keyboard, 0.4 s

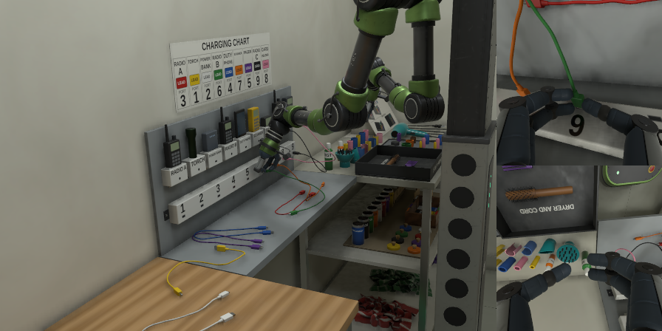R 455 427 2086, -20 97 11, -49 -1 -87, 21, tips 0 -19 129, 12 19 131, -12 19 131. L 30 545 1823, -18 90 39, -63 20 -75, 9, tips 0 12 127, 12 -16 130, -12 -13 131. Base. Camera 646, -2 27 96, 100 6 0

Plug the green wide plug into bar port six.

R> a1 L> d1 f2 i3 j3 x9
